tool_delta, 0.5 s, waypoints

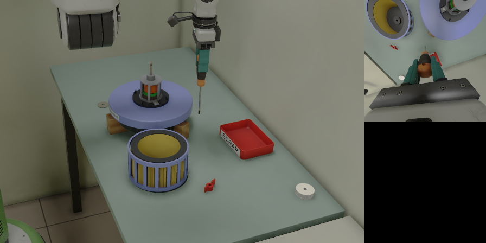R 81 709 1412, 0 100 0, -14 0 99, 30. Base. Camera 998, 2 54 84, 100 -3 0

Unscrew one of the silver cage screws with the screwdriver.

R565567478500500559491 B500500500
